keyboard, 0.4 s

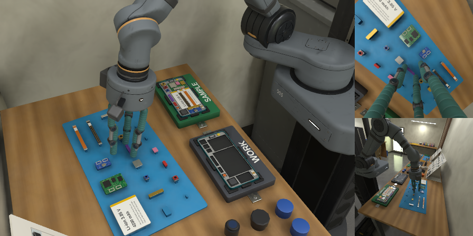R -124 616 576, -17 98 -10, -86 -19 -48, 38. Base. Camera 648, 0 67 74, 100 0 0

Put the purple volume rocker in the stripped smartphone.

> d32 r23 s7 e1 x3
